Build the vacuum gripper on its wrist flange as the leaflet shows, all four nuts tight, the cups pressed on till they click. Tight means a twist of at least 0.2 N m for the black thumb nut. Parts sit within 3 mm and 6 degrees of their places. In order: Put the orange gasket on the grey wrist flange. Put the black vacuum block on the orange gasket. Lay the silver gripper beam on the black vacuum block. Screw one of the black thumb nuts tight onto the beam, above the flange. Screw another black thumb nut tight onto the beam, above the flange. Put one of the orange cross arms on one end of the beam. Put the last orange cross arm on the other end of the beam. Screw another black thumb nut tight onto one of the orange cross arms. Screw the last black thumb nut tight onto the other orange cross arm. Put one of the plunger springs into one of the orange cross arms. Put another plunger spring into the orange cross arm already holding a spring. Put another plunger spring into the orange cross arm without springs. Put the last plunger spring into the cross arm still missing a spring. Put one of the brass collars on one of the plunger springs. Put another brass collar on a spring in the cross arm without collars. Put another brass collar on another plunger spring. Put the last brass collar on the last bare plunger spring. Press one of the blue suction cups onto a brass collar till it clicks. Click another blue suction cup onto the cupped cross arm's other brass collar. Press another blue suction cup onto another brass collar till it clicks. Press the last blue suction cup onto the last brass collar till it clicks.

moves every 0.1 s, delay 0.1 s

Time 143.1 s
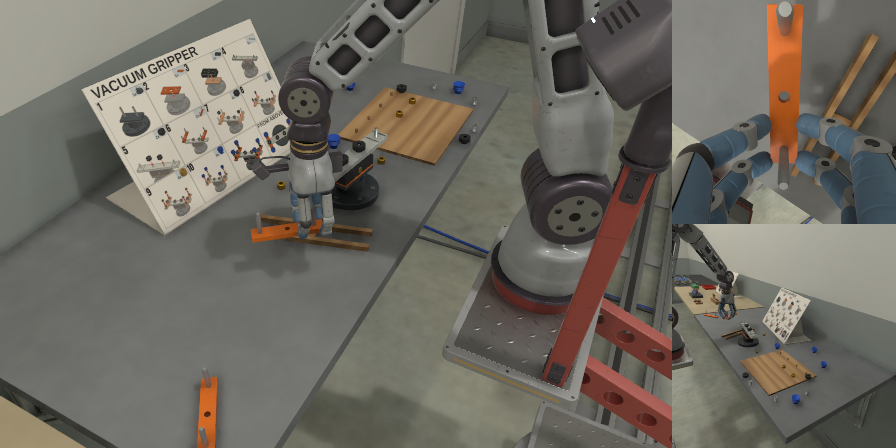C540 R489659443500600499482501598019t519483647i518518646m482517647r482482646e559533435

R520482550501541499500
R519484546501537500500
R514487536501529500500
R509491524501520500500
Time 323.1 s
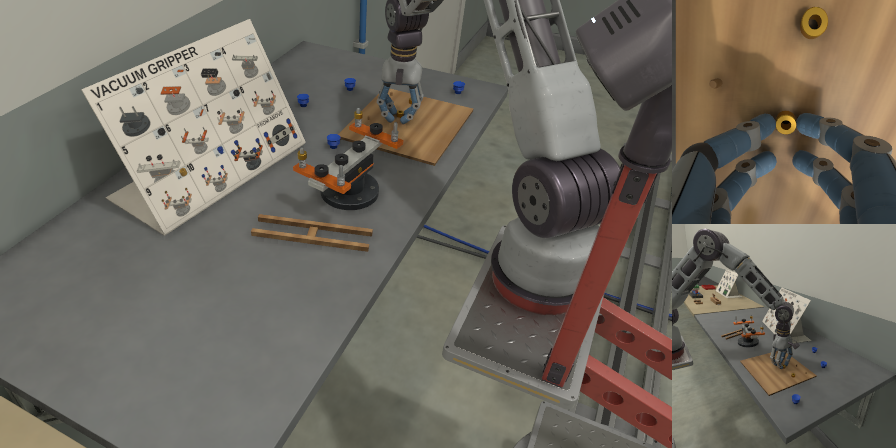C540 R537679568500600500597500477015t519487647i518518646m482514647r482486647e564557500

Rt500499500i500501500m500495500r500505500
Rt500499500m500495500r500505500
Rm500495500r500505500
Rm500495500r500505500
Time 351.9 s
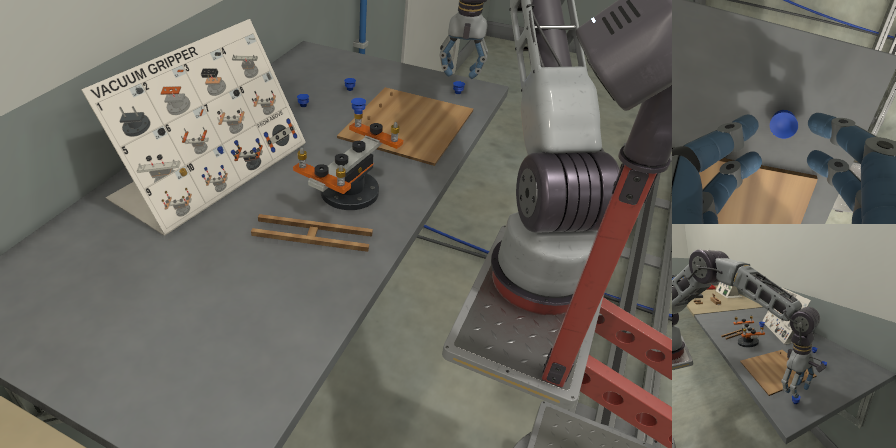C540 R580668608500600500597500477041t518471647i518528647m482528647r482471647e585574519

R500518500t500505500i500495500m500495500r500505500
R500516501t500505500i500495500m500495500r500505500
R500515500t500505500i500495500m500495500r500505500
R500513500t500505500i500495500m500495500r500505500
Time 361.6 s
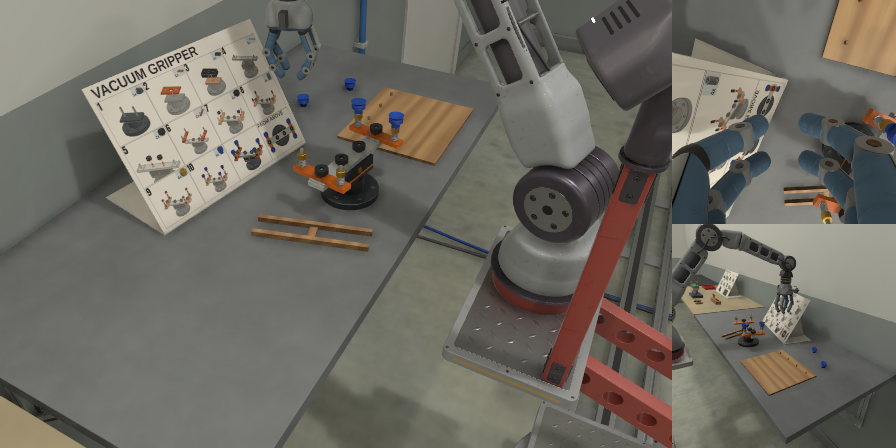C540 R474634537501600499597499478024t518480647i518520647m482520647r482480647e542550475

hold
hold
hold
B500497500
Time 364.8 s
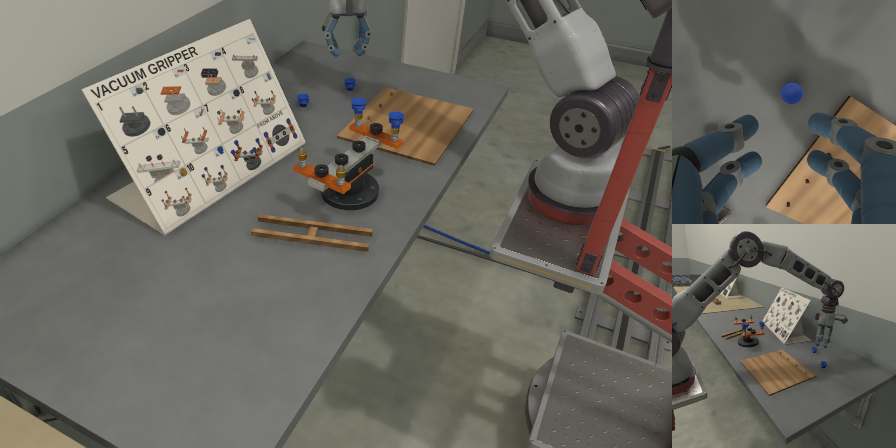C540 R506655607500600499599500512041t518471647i518529647m482529647r482471647e568559543

R505533513501487500500
R503522509500492500500
R502511505500496500500
hold
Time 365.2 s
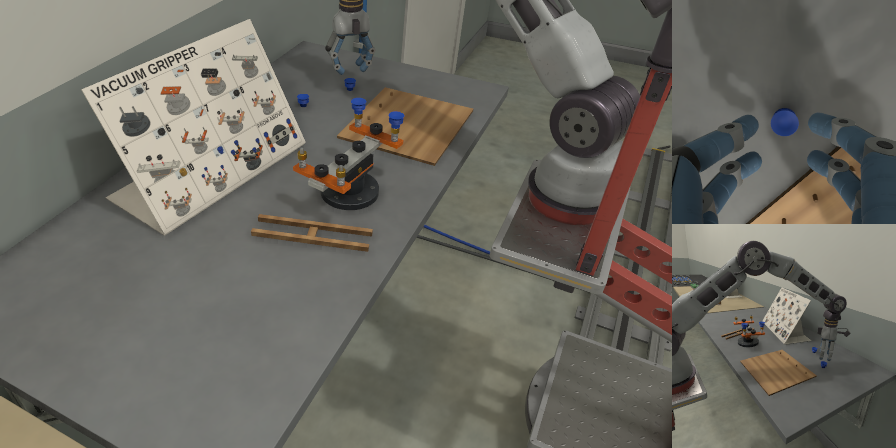C540 R508667612500600499596500528041t518471647i518529647m482529647r482471647e566565549

hold
hold
R500507500t500502500i500498500m500498500r500502500
R500515500t500505500i500495500m500495500r500505500
R500519499i500495500m500495500
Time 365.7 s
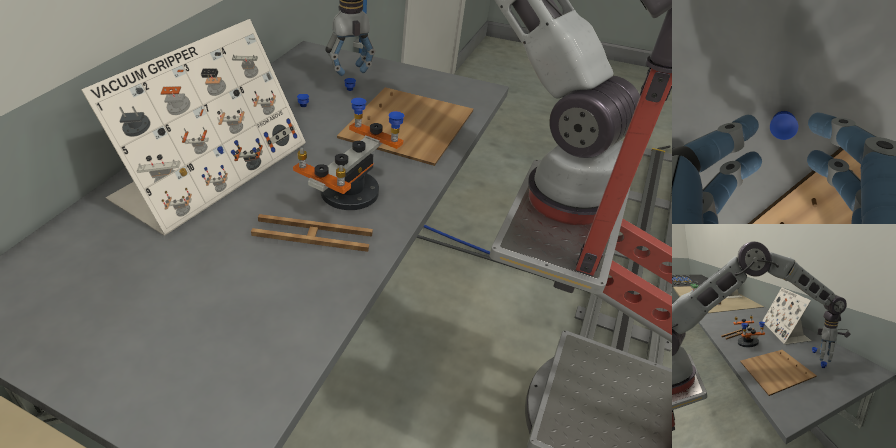C540 R508669612500600500596500529041t518472647i518528647m482528647r482472647e566566550

R500517499t500505500i500495500m500495500r500505500
R500514499t500505500i500495500m500495500r500505500
R500512500t500505500i500495500m500495500r500505500
R500509500t500505500i500495500m500495500r500505500
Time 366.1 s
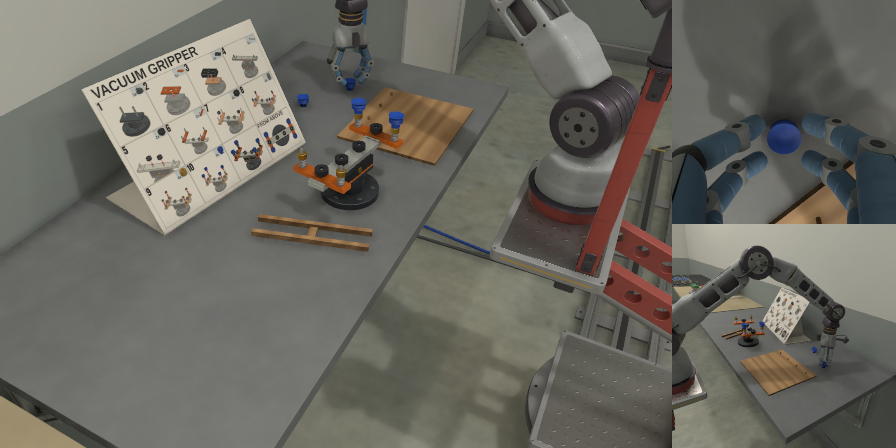C540 R508675612500600499596500529030t518477647i518523647m482523647r482477647e564569551

R500506500t500505500i500495500m500495500r500505500
R500503500t500505500i500495500m500495500r500505500
Rt500505500i500495500m500494500r500505500
Rt500505500i500495500m500494500r500505500
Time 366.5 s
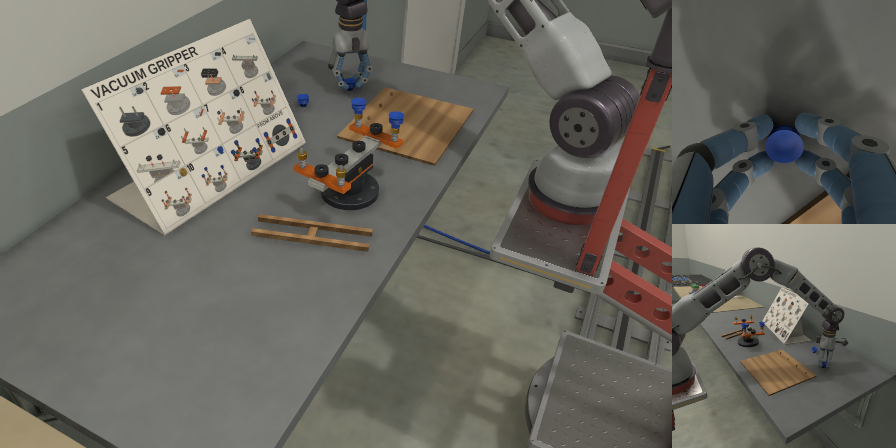C540 R508679612500600499596500529016t518484646i518517647m482517647r482483647e564570552

Rt500505500i500495500m500494500r500505500
Rt500505500i500494500m500494500r500505500
Rt500499500i500494500m500499500r500505500
Rt500501499i500498499m500497499r500502499
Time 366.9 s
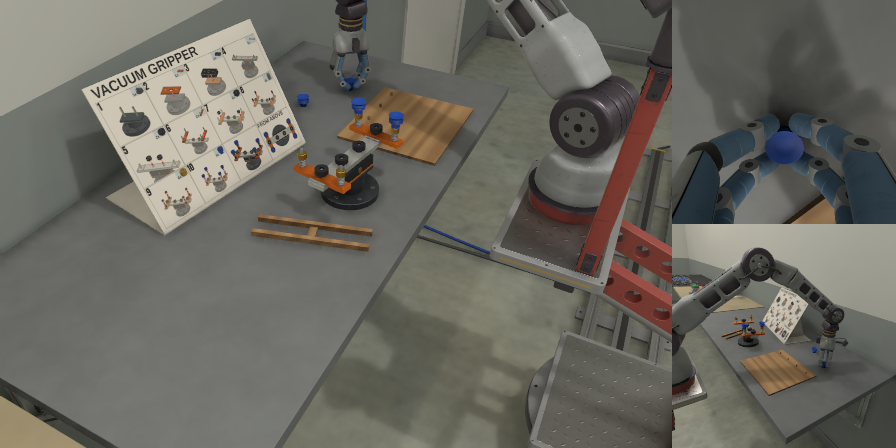C540 R508679612500600500596500529006t518489647i518512647m482511647r482488647e564570552

Rt500506497i500492496m500491496r500507496
R500498500t500512495i500486493m500484493r500514493
R500496500t500513495i500483492m500481492r500518492
R500492500m500483492r500516493
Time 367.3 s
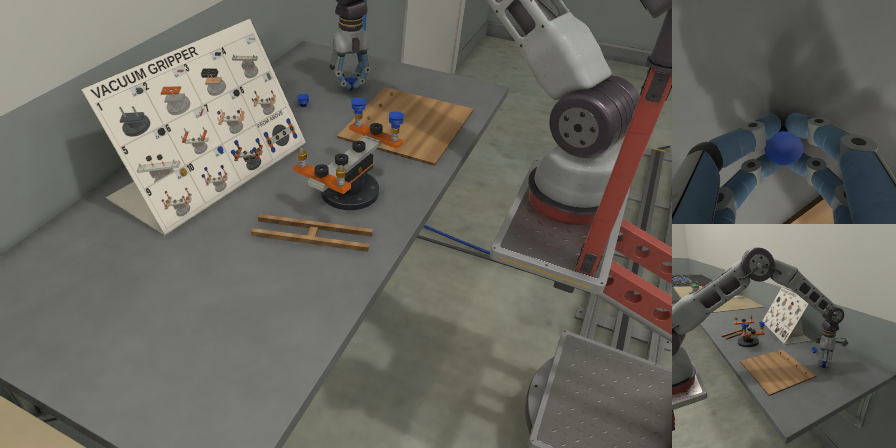C540 R508679612500600500596500529003t518490646i518509646m482509647r482490646e564570552

R500489500
R500483500
R500480500
R500481500
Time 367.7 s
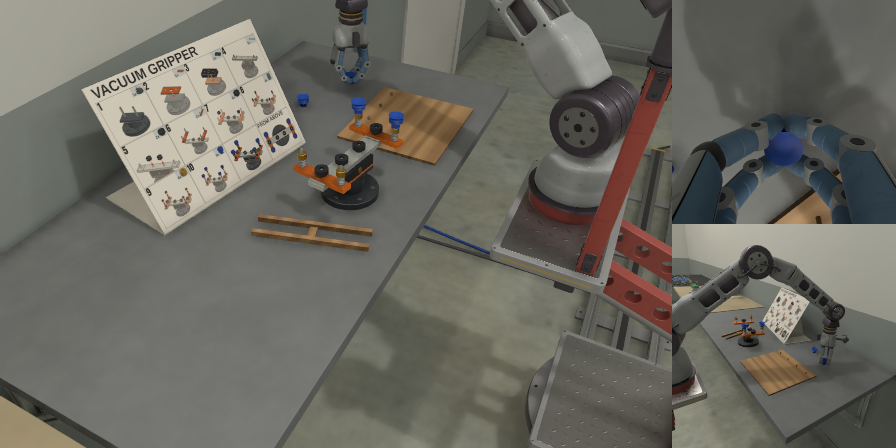C540 R508675612500600500596500529000t519493646i518508646m482507646r482492645e565568551

R500485500
R500492500
hold
hold
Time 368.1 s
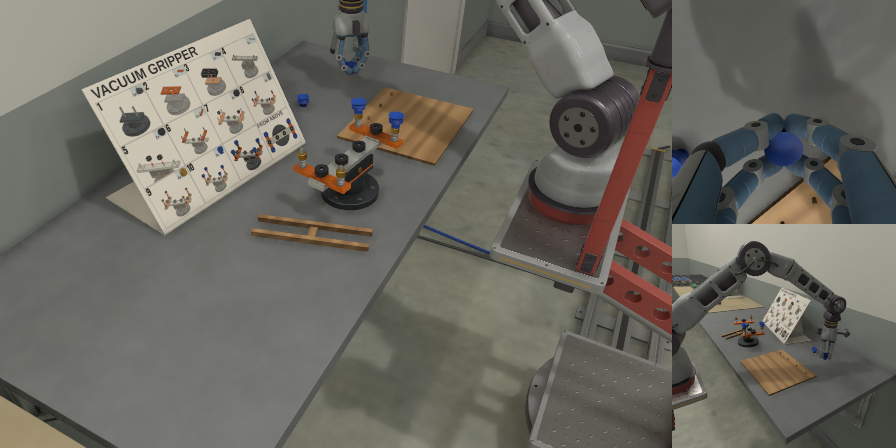C540 R508667612500600500596500529000t519493646i518508646m482507646r482492645e566565549

R498498490
R495495477
R492491460
R490490449
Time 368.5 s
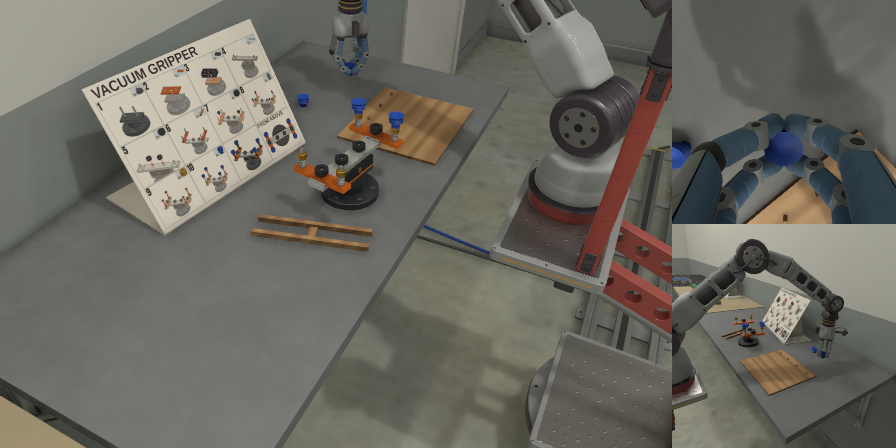C540 R507667609500600499596500529000t519493646i518508646m482507646r482492645e566563546

R488487441
R488487439
R488487437
R487487437
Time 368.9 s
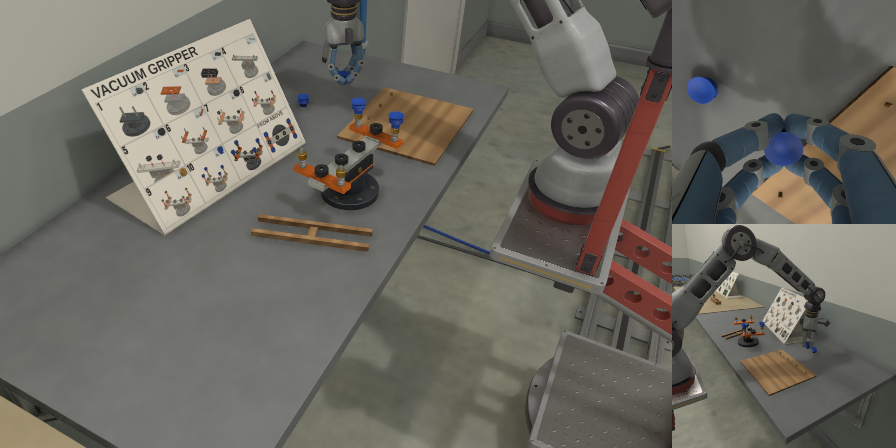C540 R502662584500600500596500529000t519493646i518508646m482507646r482492645e567553532

R487487438
R488487438
R488487438
R487487438
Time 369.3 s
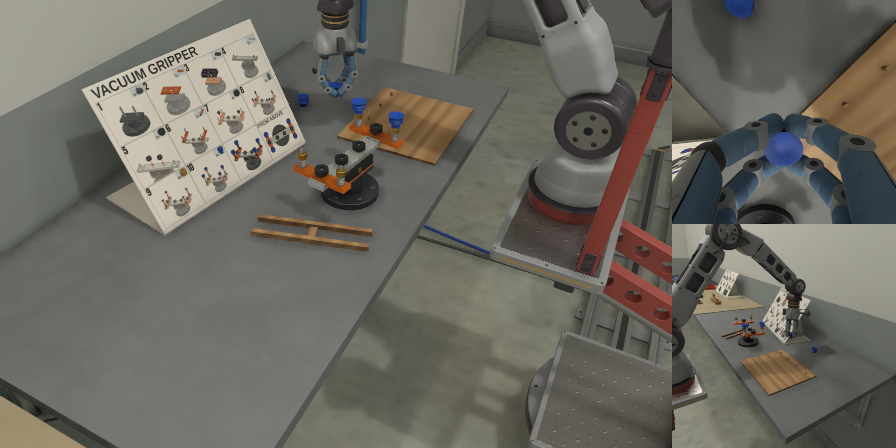C540 R498657560500600500596500529000t519493646i518508646m482507646r482492645e569546518

R487487438
R487487437
R488487437
R488487438
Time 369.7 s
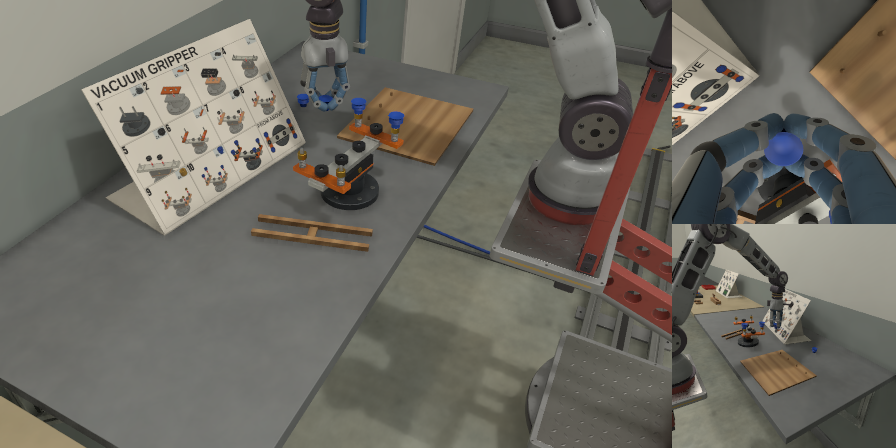C540 R492651530500600500596500529000t519493646i518508646m482507646r482492645e571542506

R487486438
R487487439
R488488440
R489488444
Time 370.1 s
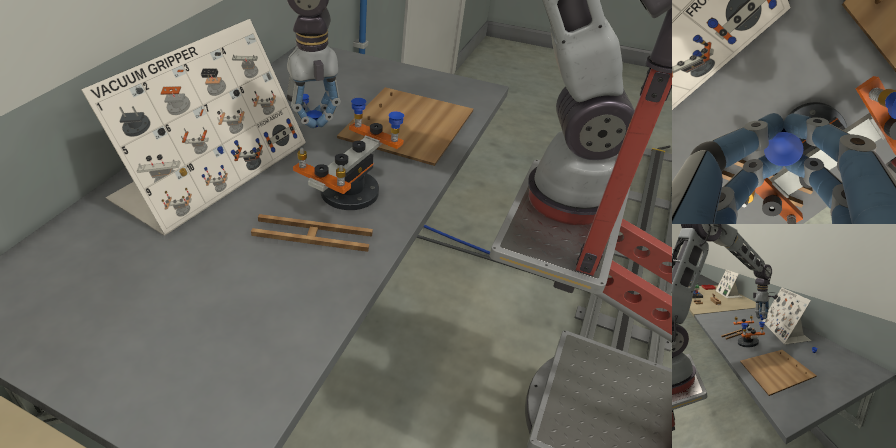C540 R487645504500600500596500529000t519493646i518508646m482507646r482492645e571541495

R491491455
R494494469
R497497485
R499499495
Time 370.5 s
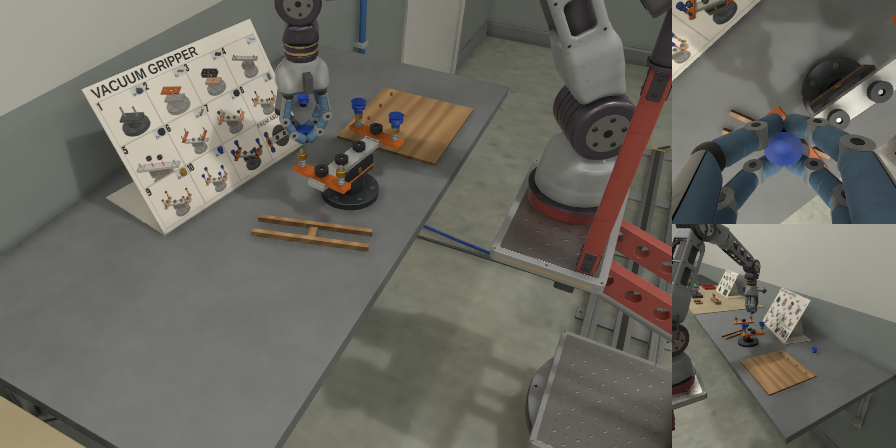C540 R484641485500600500596500529000t519493646i518508646m482507646r482492645e570541488

hold
R500500500500499501500
hold
hold
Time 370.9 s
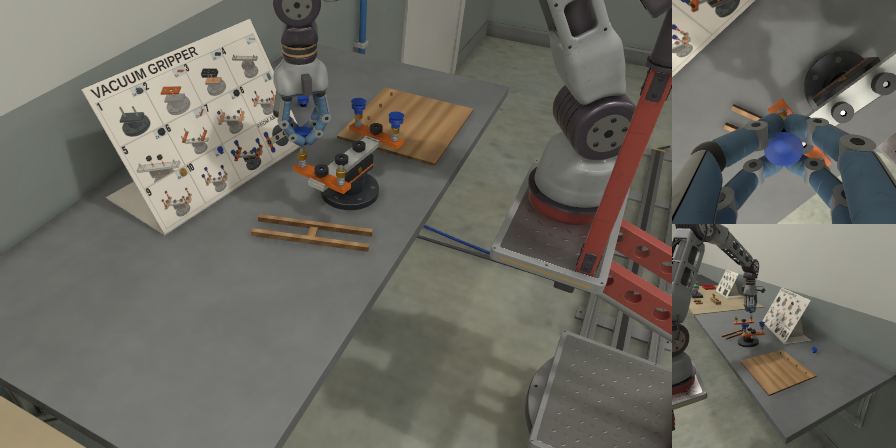C540 R484641483500600500596500529000t519493646i518508646m482507646r482492645e570541488

R498504501
R496507502
R497508501500501499500
R499506500
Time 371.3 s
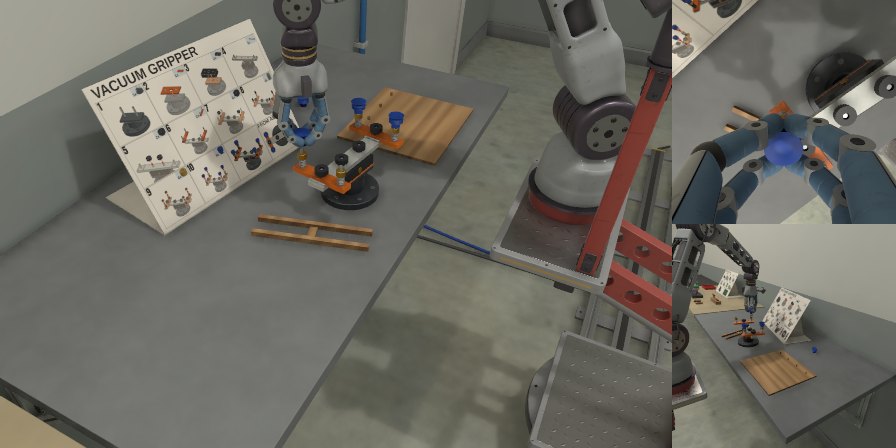C540 R483642484500600500596500530000t519493646i518508646m482507646r482492645e569542488

R500505500500500500500
R500506500
R500507500
R500508500
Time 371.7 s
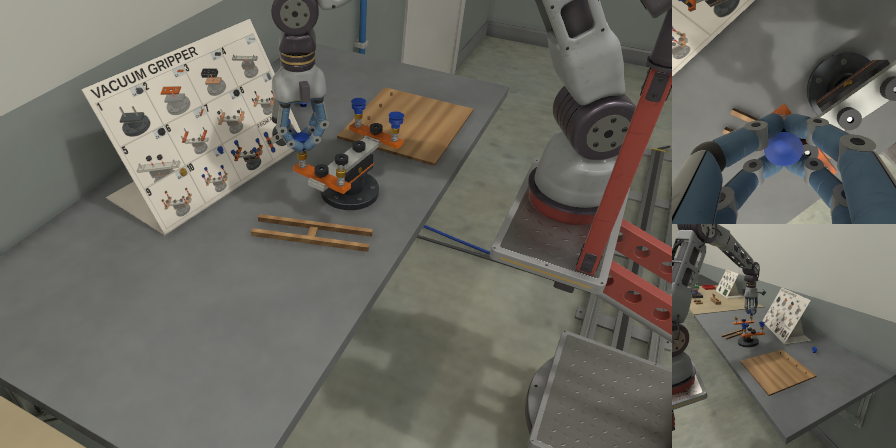C540 R483645484500600500596500529000t519493646i518508646m482507646r482492645e568542488

R500508500
R500508500
hold
hold
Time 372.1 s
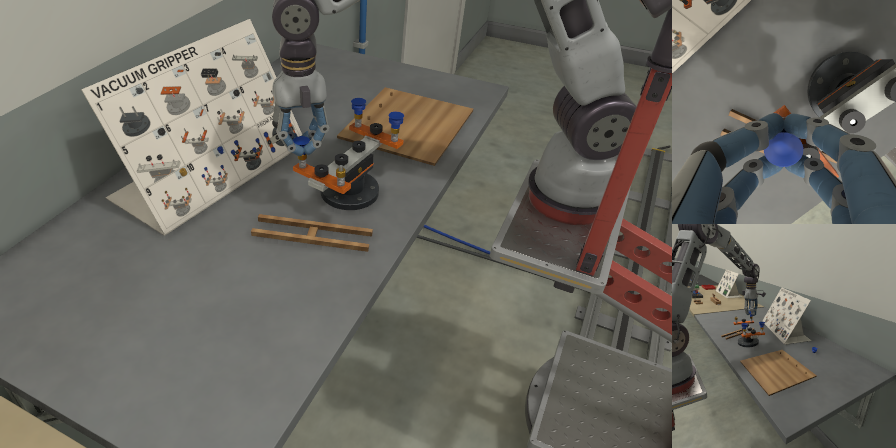C540 R483647484500600500596500529000t519493645i518508645m482506645r482492645e567543488

hold
R499503501
R499501501
R499499501
R499498501
hold
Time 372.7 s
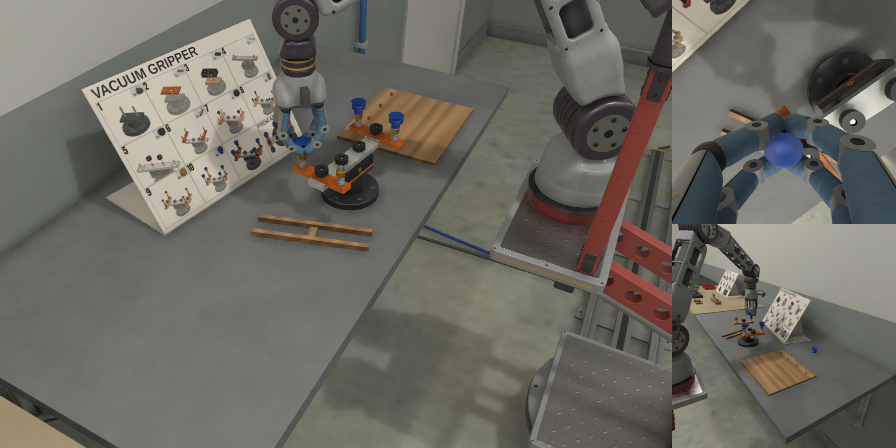C540 R483647484500600500596500529000t519493645i518508645m482507646r482492645e567543488

hold
R499500501t499506496i500488494m500488494r500512494
Rt499495499i500501498m500501498r500499498
R499501501t499483501i500515501m500516501r500485501
Rt499479501i500520501m500521501r500480501
Rt500481502i500522502m500523502r500479502
Rt500492501i500512501m500513501r500489501
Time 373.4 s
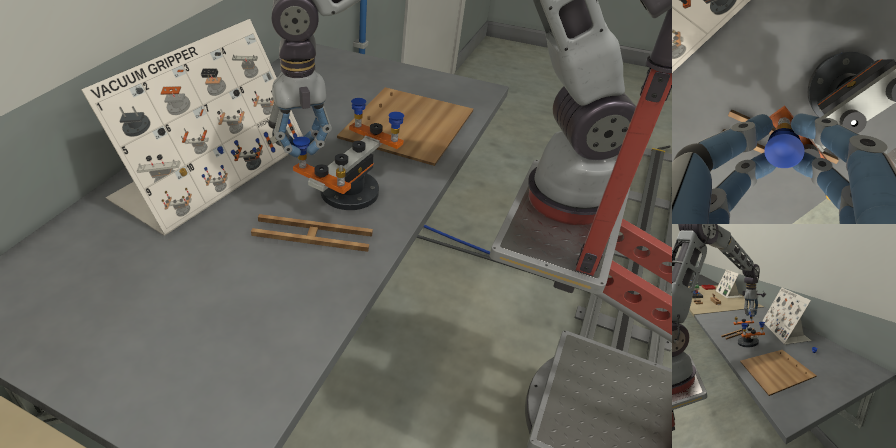C540 R483647484500600500596500529023t518479646i518518646m482518646r482482646e567543488

Rt500498500i500504500m500504500
R500499499
R500497499i500499500r500501500
R500494500
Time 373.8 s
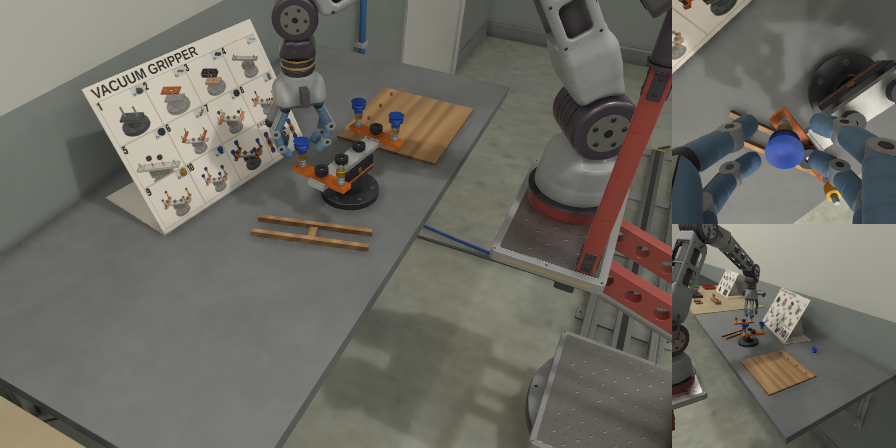C540 R482647484500600500596500529042t518471647i518529647m482529647r482471647e567543488

R500487502
R500479506
R500472519
R499469534
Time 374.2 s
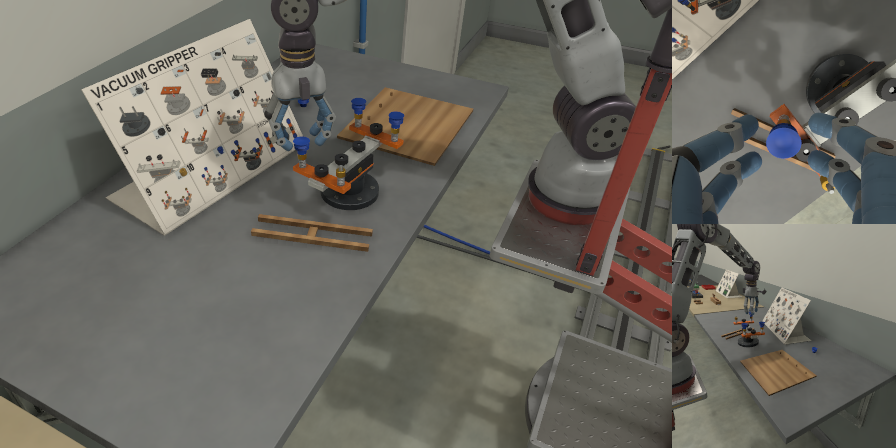C540 R482642485500600500596500529041t518471646i518529647m482529647r482472647e569542488

R498474548
R497482557
R497488561
R497490561
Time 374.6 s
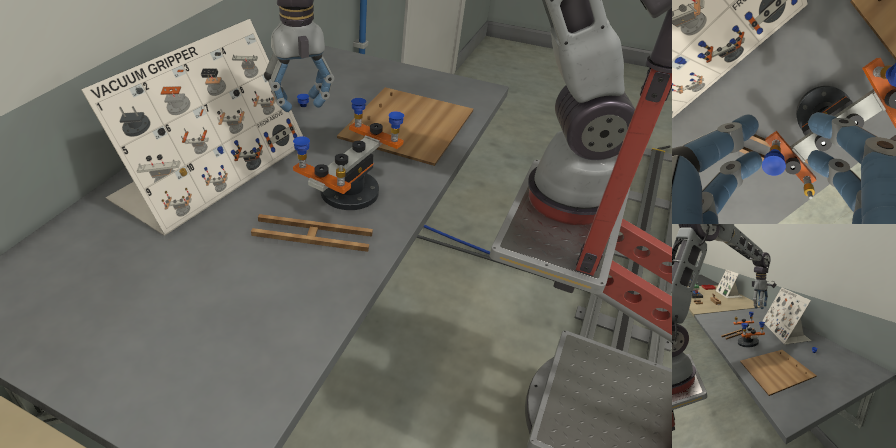C540 R482631503500600500596500529041t518471646i518529647m482529647r482472647e571541495

R497492561
R497495562
R498500562
R498504562
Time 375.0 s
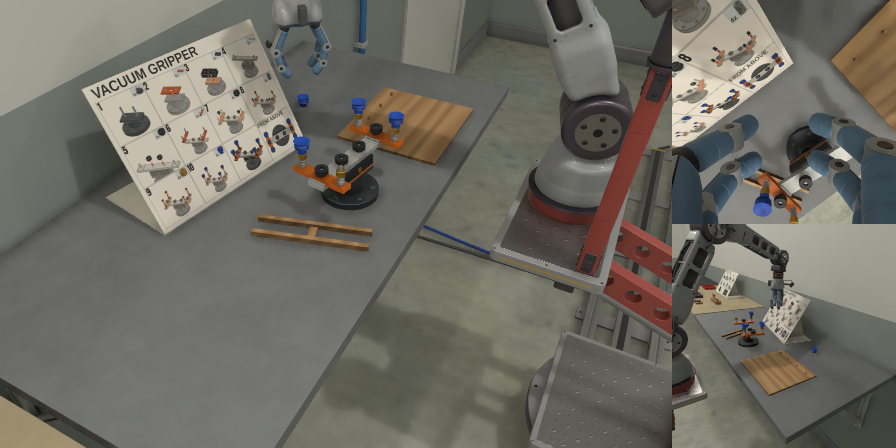C540 R480627526500600499596500529041t518471646i518529647m482529647r482472647e568543505

R498508561
R497511561
R497515560
R497517560
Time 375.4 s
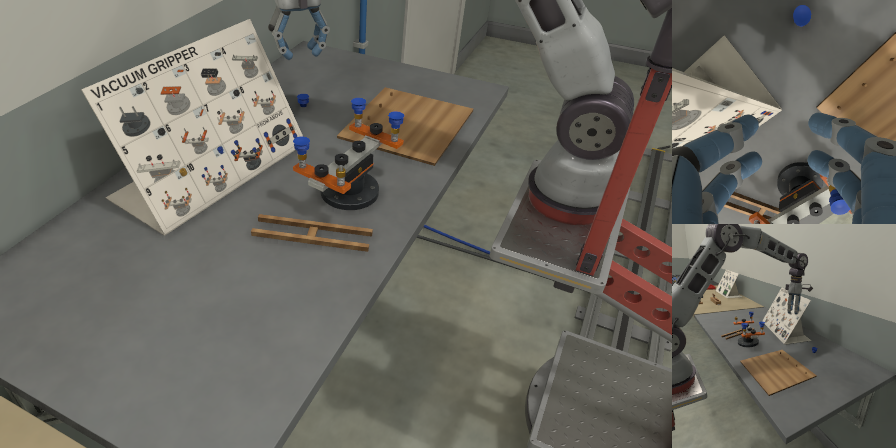C540 R479630556500600499596500529041t518471646i518529647m482529647r482472647e563550517

R497519559
R497522557
R498534546
R499546532
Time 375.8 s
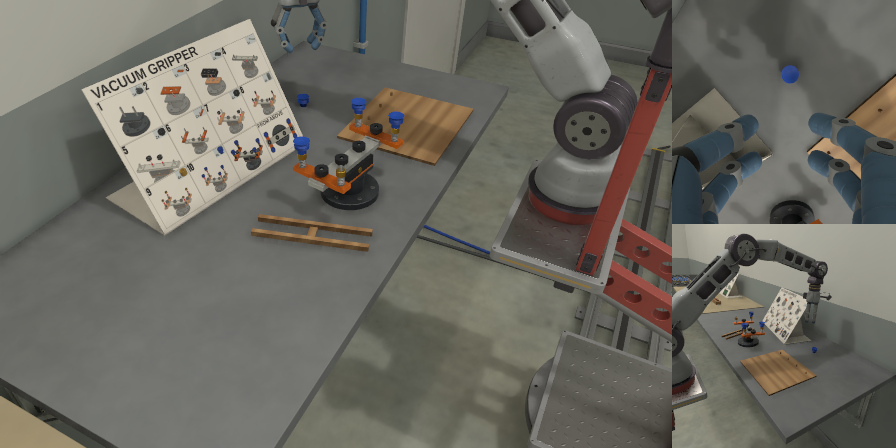C540 R477638581500600499596500529041t518471646i518529647m482529647r482472647e556561531

R499554516
R500554506
R500544500
R500531500
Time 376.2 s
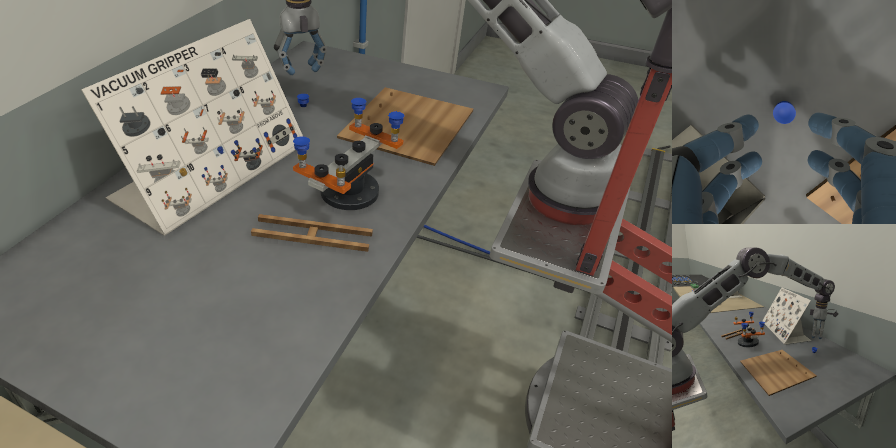C540 R477659590500600499596500529041t518471646i518529647m482529647r482472647e551570538

R500516499
hold
hold
hold
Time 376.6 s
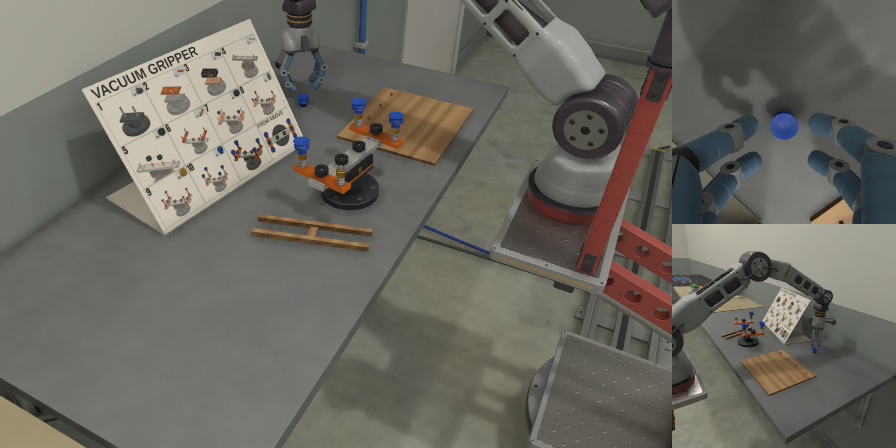C540 R477668589500600500596500529041t518471646i518529647m482529647r482472647e550573539

R500507500t500501500i500498500m500498500r500502500
R500515500t500504500i500495500m500495500r500505500
R500519500i500495500m500495500r500505500
R501517499t500504500i500495500m500495500r500505500
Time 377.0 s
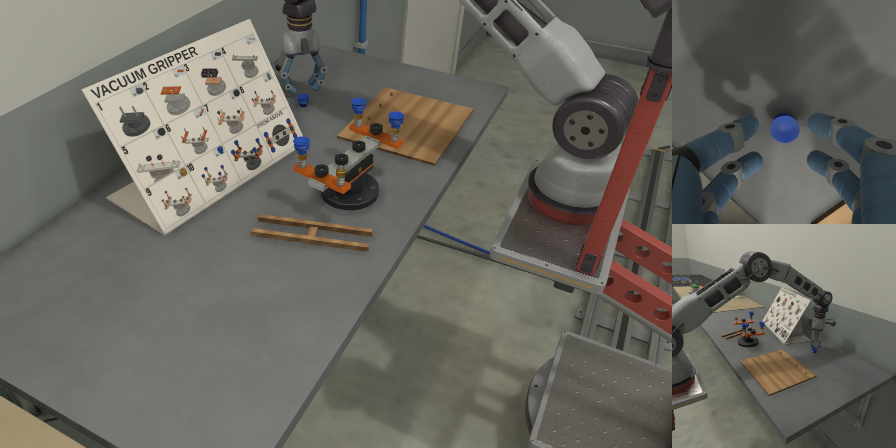C540 R477671589500600500596500529039t518473646i518527647m482527647r482473647e549573540

R500516500t500504500i500495500m500495500r500505500
R500513500t500504500i500495500m500495500r500505500
R500509500t500504500i500495500m500495500r500505500
R500505500t500504500i500495500m500495500r500505500
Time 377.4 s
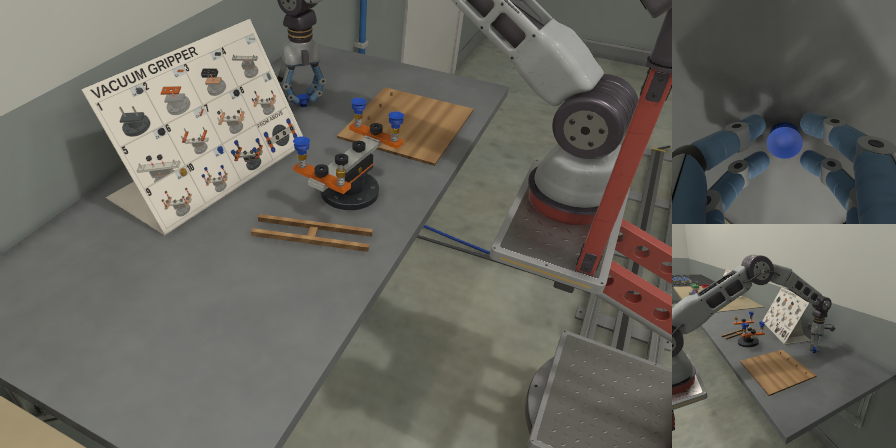C540 R477677589500600500596500529027t518478646i518521647m482521647r482479647e548576541

R500503500t500504500i500495500m500495500r500505500
Rt500504500i500495500m500495500r500505500
Rt500504500i500495500m500495500r500505500
Rt500504500i500495500m500495500r500505500
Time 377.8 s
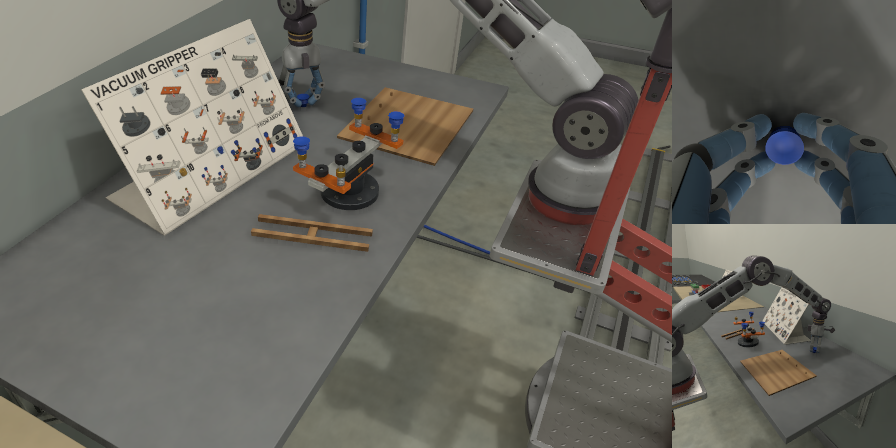C540 R477679589500600500596500529017t518483646i518515647m482516647r482485647e548576541

Rt500504500i500495500m500495500r500505500
Rt500504501i500494500m500495500r500506500
Rt500504501i500500499m500499500r500500499
Rt500502499i500495498m500495498r500505498
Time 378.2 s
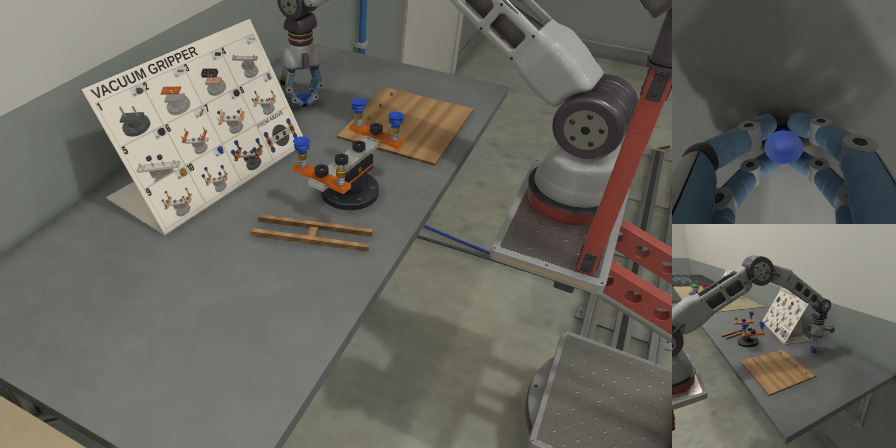C540 R477679589500600500596500529008t518487647i518511647m482512647r482489647e548576541

R500499500t500506497i500489495m500489495r500511495
R500496500t500509494i500483492m500483492r500517492
R500492500r500516492
R500488500t500509496i500485493m500485493r500517492
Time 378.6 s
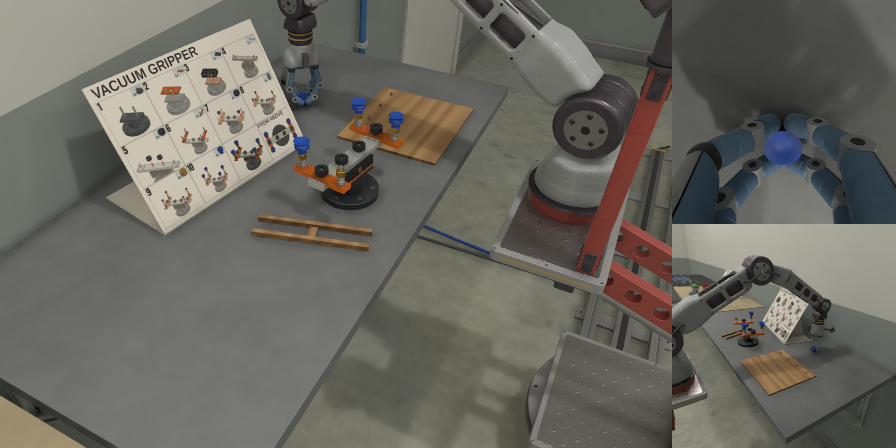C540 R477678589500600500596500529001t519490646i518508646m482507645r482491646e548576541

R500483500
R500480500r500516493
R500481500
R500485500
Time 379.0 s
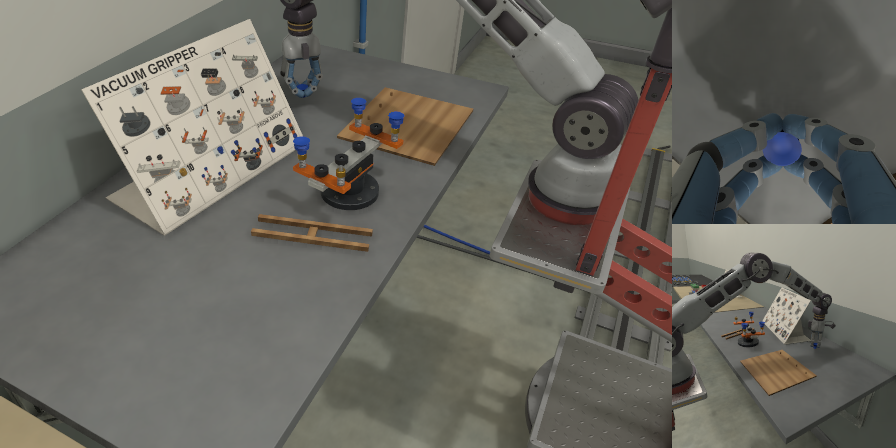C540 R477672589500600500596500529000t519493644i518506645m482506645r482491646e549573540

R500491500t499504498i500489495m500489495r500515494
Rt499502499i500491496m500492496r500512495
hold
Ri500491497
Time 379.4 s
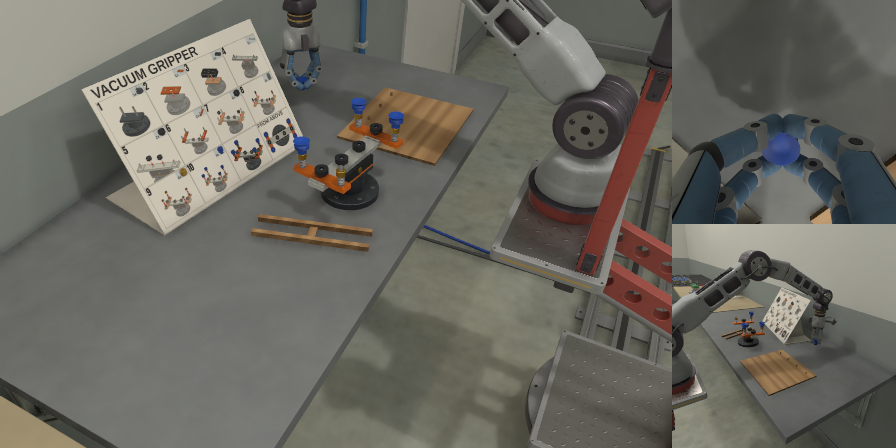C540 R477667589500600500596500529000t519493644i518506645m482506645r482491646e550572539

R500500499r500513495
R502496491500498500500
R504491480500495500500i500491496
R507484466500491500500m500491496
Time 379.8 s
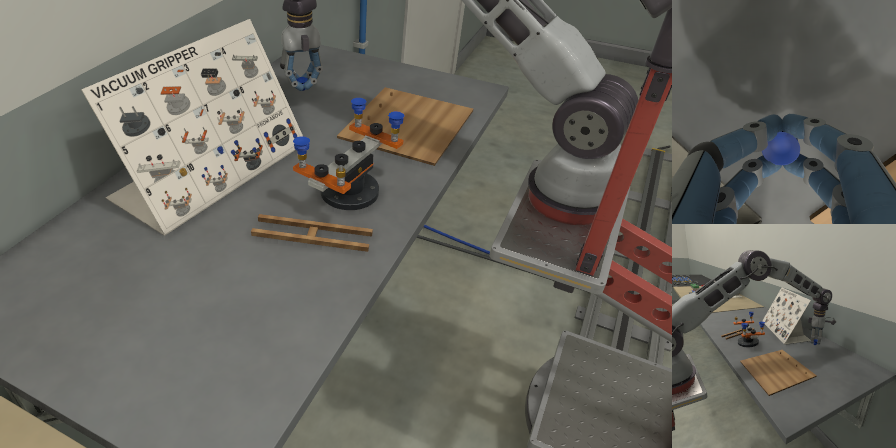C540 R477667588500600500595500530000t519493645i518506645m482506645r482491646e550571538

R510479455499488500500
R511475448499486500500
R512475446499486500500t500504498i500490495r500514494
R512475444499485500500t500505498i500489495m500489495r500515493
